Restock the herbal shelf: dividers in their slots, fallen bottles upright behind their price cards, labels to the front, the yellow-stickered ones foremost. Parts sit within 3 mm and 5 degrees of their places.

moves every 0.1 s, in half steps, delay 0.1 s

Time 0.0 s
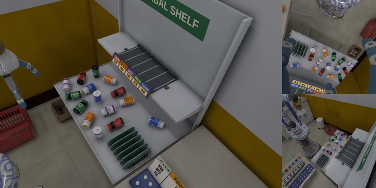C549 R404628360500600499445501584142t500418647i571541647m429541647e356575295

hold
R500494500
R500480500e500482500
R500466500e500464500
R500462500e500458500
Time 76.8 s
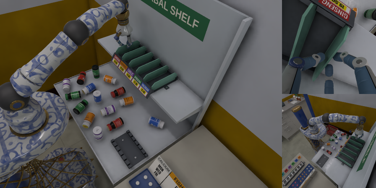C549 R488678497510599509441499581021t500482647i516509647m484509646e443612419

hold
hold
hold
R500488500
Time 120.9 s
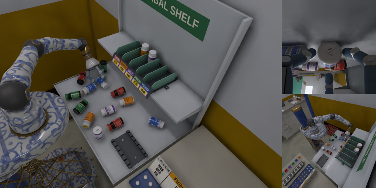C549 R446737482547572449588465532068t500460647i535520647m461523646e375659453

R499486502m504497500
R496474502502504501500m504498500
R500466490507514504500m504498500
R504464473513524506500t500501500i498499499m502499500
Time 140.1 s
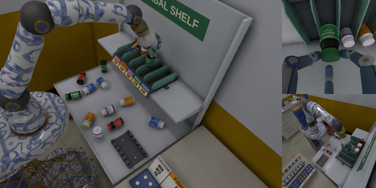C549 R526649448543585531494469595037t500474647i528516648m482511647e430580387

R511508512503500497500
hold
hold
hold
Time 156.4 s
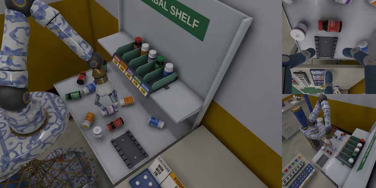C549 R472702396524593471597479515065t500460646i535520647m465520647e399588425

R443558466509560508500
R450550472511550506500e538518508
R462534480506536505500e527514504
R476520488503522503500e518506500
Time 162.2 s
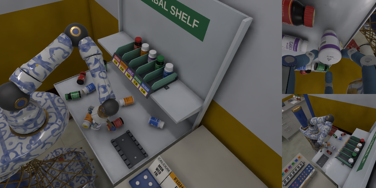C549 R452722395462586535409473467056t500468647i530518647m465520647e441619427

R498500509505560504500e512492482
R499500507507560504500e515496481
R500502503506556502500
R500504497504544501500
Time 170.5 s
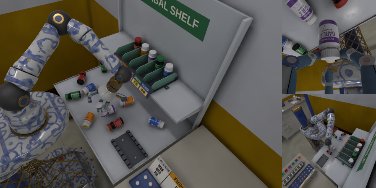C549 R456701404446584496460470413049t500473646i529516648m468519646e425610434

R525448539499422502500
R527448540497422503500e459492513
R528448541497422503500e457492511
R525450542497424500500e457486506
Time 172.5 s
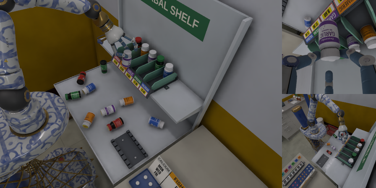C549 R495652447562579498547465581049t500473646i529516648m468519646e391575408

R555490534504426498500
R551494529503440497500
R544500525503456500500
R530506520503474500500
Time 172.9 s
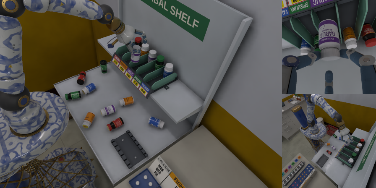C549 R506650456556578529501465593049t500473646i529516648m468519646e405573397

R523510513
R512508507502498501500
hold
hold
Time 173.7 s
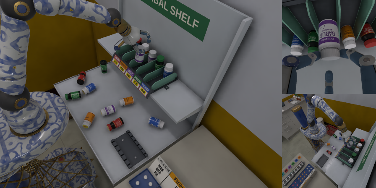C549 R511653459555577534494463593049t500473646i529516648m468519646e412575398

R526554516506504492500
R526554516504504493500
R520546511502504494500
R508532506
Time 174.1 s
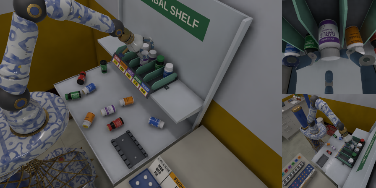C549 R517664462559573534495460592049t500473646i529516648m468519646e417579403

R502518501
R500508500
hold
hold
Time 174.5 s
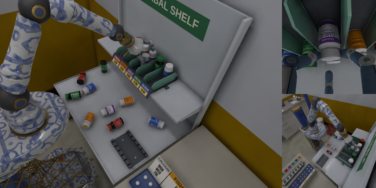C549 R517668463560572535495460591049t500473647i529516648m468519646e419581405

Rt500500501i498497499
Rt500500501i499499500
Rt500499500i501500500
Rt500499499i501501500m499501500
Rt500498499i502501500m498501500
Rt500498500i503501500m497502500
Rt500496500i504502500m496502500
Rt500493500i503502499m498501500
Ri501501499m500500501
R498498499t500495500
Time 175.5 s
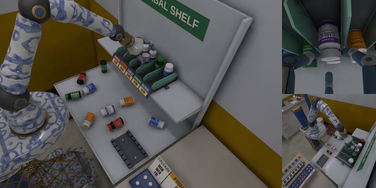C549 R517668463560572535495460591058t500467646i533518648m464521646e420581405

R497488497t500495501i502502500m499501500
R490480497m500500499
R473478496500498500500
R450482495500494500500t500499500m501499500
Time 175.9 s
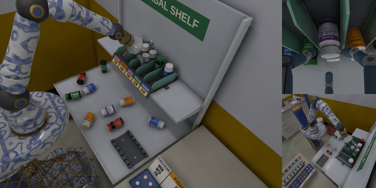C549 R516666462560572535495460591064t500461647i534520647m464521647e418580404

R421490495499492502500
R398502499499490502500
R388514504497488500500
R384524509497488500500
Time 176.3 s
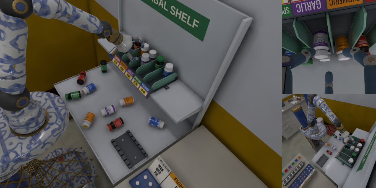C549 R500664462558572538490460591065t500460647i535520647m465520647e407574399

R385536517497488500500
R392546525496488502500
R397556534496488502500
R405564541497490500500
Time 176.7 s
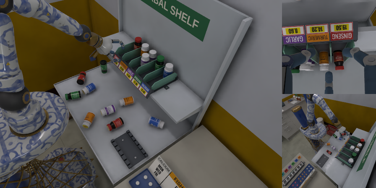C549 R475671466554573542481462590065t500460647i535520647m465520647e394572400

R411570549497490500500
R420574553494488501500
R429578558494488501500e475542568
R434580562497490500500
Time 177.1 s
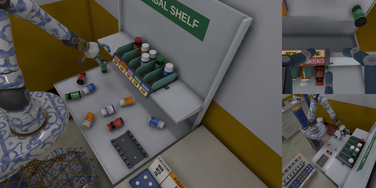C549 R455686477551574544474464590065t500460647i535520647m465520647e384578413

R441580566496490502500
R447580571496490502500
R458572567497490503500
R468560554499492502500
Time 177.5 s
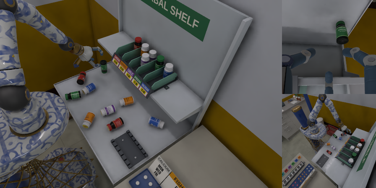C549 R442705492548575545468467589065t500460647i535520647m465520647e378591430

R480540538499494502500
R488522524
R497510510
hold
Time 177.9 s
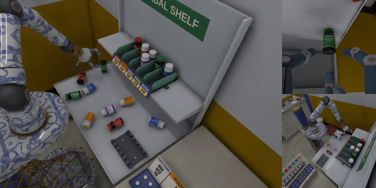C549 R437714501545577546464468588065t500460647i535520647m465520647e376600437

hold
hold
hold
hold
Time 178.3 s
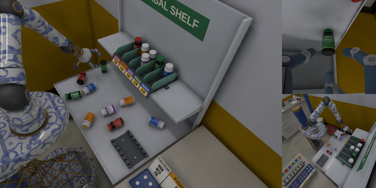C549 R437715501545577546464468588065t500460647i535520647m465520647e377601437

R508502506
R517508517
R528514528498500499500
R539520537
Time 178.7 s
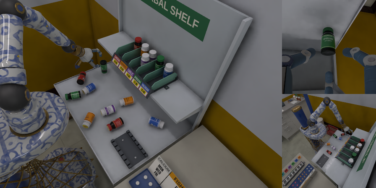C549 R440716504545577546464468588065t500460647i535520647m465520647e378602438

R542524540
R538528536
R525526526
R514520514
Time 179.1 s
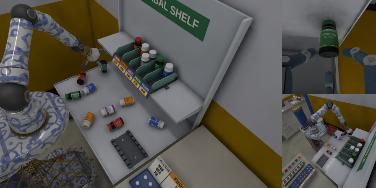C549 R448722512545577545464469588065t500460647i535520647m465520647e385610444

R506510505
hold
hold
Rt500506500i496497500
hold
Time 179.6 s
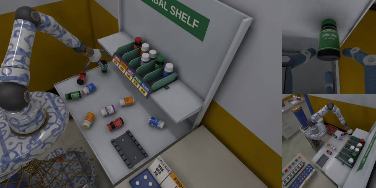C549 R449724513545577546464469588065t500460647i535520647m465520647e387613446

Rt500506500i496497500
Rt500504500i496498500
Rt500503500i496498500
Rt500504499i495497499
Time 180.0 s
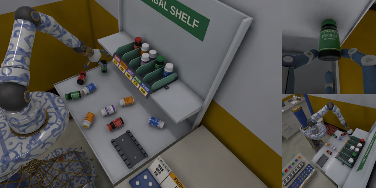C549 R449724513545577546464469588057t500466647i531518647m465520647e387613446

Rt500505498
Rt500506498i495496499
Rt500506498i496495499
hold
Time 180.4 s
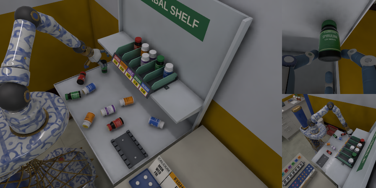C549 R449724513545577546464469588055t500468646i529518647m465520647e387613446

Ri497493499
hold
hold
R500492497499498502500
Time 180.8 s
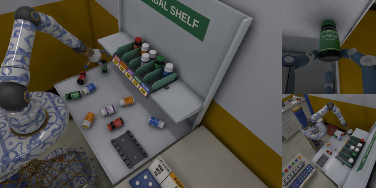C549 R449724513545577546464469588055t500469646i530518648m465520647e387613446

R497488495499496502500
R488492483499488502500
R480498471496476502500
R475498461493462505500
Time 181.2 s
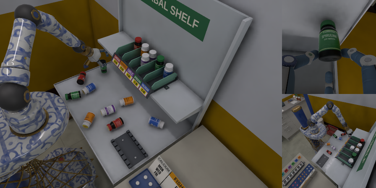C549 R448723511542577547460469586055t500469646i531517648m465520647e389610444

R473496457489452507500
R479488462484444510500
R487484469481442510500
R491486470478440508500
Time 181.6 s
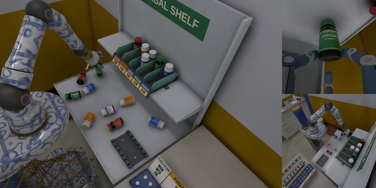C549 R441722503522583551434474571055t500469646i531517648m465520647e410600434

R490492471478440505500
R490496474480442502500
R489500478482446500500
R489504488484460500500
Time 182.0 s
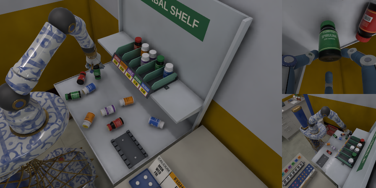C549 R438721496498591541410480540055t500469646i531517648m465520647e435601419

R490510502489474501500e520528504
R488516518488486498500e496526527
R489518530485496496500
R489518535483500496500
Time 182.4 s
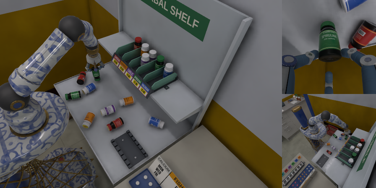C549 R435723497491595530403484521055t500469646i531517648m465520647e440607419

R487520541484500495500
R485530550491500495500
R483544556
R485552547
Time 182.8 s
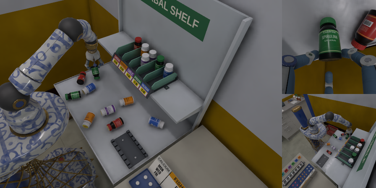C549 R433728506494598519403489522055t500469646i531518648m465520647e435616430

R489548535
R495536522
R497524510
R499510504
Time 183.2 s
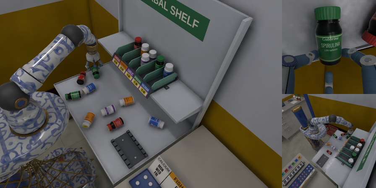C549 R430739514494598519403490522055t500469646i531517648m465520647e432628437

hold
hold
hold
Rt500499500i498499499
Rt500501500i499500500
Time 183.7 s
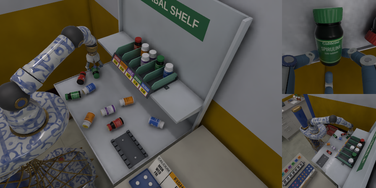C549 R430740515494598519403490522055t500469646i531517648m465520647e432629438

Rt500499500i501500500m499501500
Rt500499500i502500500m498501500
Rt500498500i502501500m497502500
Rt500497500i503501500m497502500
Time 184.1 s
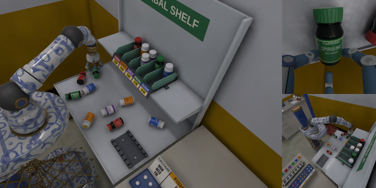C549 R430740515494598520403490522058t500467646i533518648m464520647e432629438

Rt500494500i504502499m497502500
Rt500494500i502502499m499500500
R500498500t500499500i497499499m503498500
R500488497m504498500
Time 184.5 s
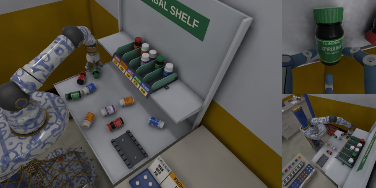C549 R430740515494598520403490522067t500462646i536520647m462522647e432629438

R499476494500504500500m504498500
R502470491500514500500t500499500m501500500
R502470491500528500500t500504499i494497498m505497499
R499474489503546500500t500501500i499500500m502499500
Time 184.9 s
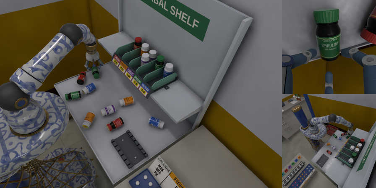C549 R430736513495598520404490527061t500462646i533519647m465520647e431624437

R499480486504562498500t500502500i498499499m503498499
R501484486503572497500t500499501i502501501m500500501
R500486487501578498500
R500490487504580498500
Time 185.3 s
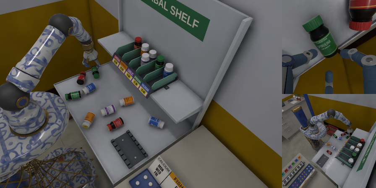C549 R431731511506597522425490565056t500464646i530518646m468518646e421614438

R503492487503578497500t500499500
R505492488501578498500
R505494488503578497500
R503496487501578496500
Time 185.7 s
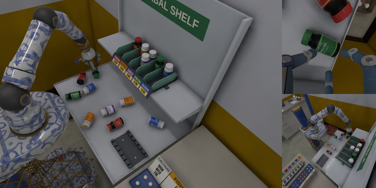C549 R432729508519597517476488596058t500463647i531518647m467519647e406610442

R500496487500578497500
R499496486500580497500
R499498486499578494500
R497498487499578494500
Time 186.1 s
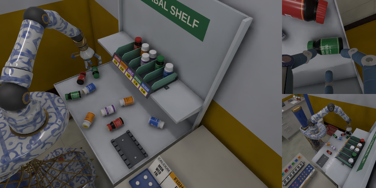C549 R433728504528596503535487593058t500463647i531518647m467519647e395613445

R496498486500578497500
R496496486500578497500
R496496486498578496500
R493496486497578497500
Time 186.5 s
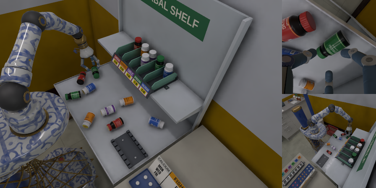C549 R432727501528595485581485556058t500463647i531518647m467519647e390620448

R493496489497578497500
R495498491497570497500
R496498492497558497500
R497498495498540499500
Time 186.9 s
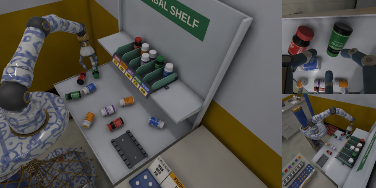C549 R430726498517594470598483503058t500463647i531518647m467519647e392628451

R498498496500524500500
R500498497500512500500
hold
hold
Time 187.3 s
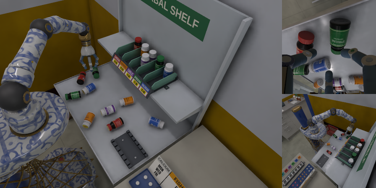C549 R429726497511594467597482482058t500463647i531518647m467519647e394630451

R507504495500498500500
R516512487
R529522480500498500500
R539532475
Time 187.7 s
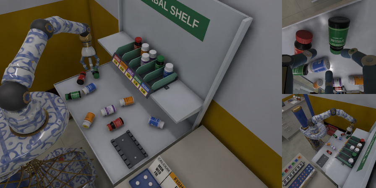C549 R431727496511594467597482482058t500463647i531518647m467519647e395630451

R532540477500498500500
R520544485
R509538492
R504526498
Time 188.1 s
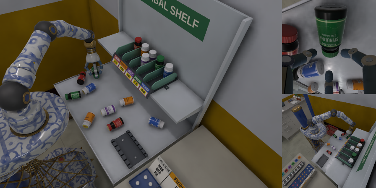C549 R437736491511594467597482484058t500463647i531518647m467519647e398633452

R500514500
hold
hold
hold
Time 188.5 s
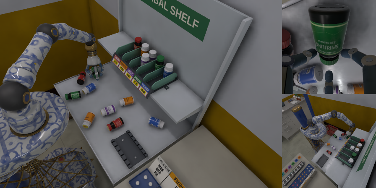C549 R438740491512594467597482484058t500463647i531518647m467519647e399636452

Rt500504500i497498500
hold
Rt500504500i497498500
Rt500504500i497498500
Rt500504500i497498500
Rt500504500i497498500
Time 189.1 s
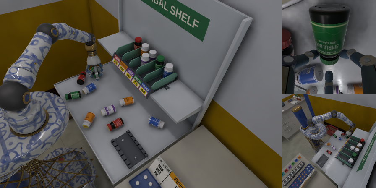C549 R438740491512594467597482484051t500469647i528516647m467519647e399636452

Rt500504500i497498500
Rt500504500i496498499
Rt500504500
Rt500505500i496496499
Rt500506499
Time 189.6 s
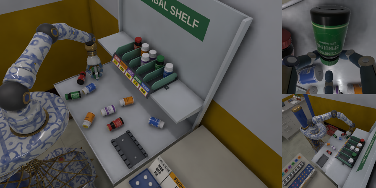C549 R438740491512594467597482484048t500472647i526516647m467519647e399636452

Rt500507498i497494499
R500498500t500506497
R500484500
R501468498500498500500
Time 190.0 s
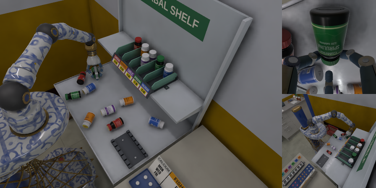C549 R438739491512594467597482484047t500474647i527516648m467519647e399635452

R510446488500492500500
R520426475498484499500
R531408458497474497500
R542400446495466496500
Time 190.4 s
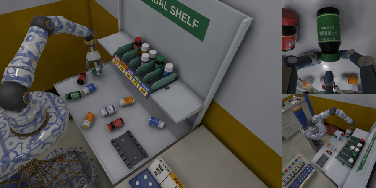C549 R441726487515593468598482493047t500474646i527516648m467519647e397625450

R547398440495462496500
R548398438495460496500
R548398438495458493500
R551398438495458493500
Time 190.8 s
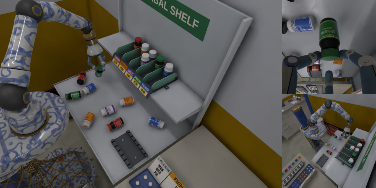C549 R451703474527592472595479522048t500474646i527516648m467519647e395603439

R552400439497460495500
R554402441497460495500
R558402442496458492500
R563404445498458493500
